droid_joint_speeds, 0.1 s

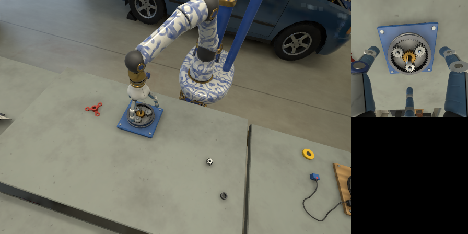R joints 11 26 -22 93 11 62 -93, 486 -216 109, 1 0 -100, 54 84 1, 139, tips 0 -77 147, 66 39 147, -67 39 147. Torso joints 511. Base. Camera 937 18 774, -56 -8 -82, -29 95 11

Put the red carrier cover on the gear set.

[0.00, 0.00, 0.00, 0.00, 0.00, 0.00, 0.00, 0.02, 0.000, 0.000, 0.000, 0.012, 0.004, -0.001, 0.000, 0.000, 0.000, 0.000, 0.000, 0.000, 0.00]
